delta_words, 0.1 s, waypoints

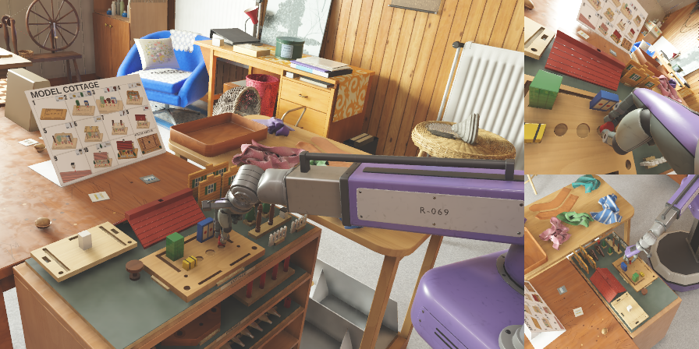R -34 629 938, 0 100 0, -34 0 94, 10, tips 15 35 122, 23 60 122, 7 60 123, -8 29 64, -17 31 57. Base. Camera 692, 5 43 90, 99 -10 0

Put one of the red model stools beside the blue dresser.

R down 10 tipaway 2 close 10t500512496i499496499m500492497r500500499l501500501
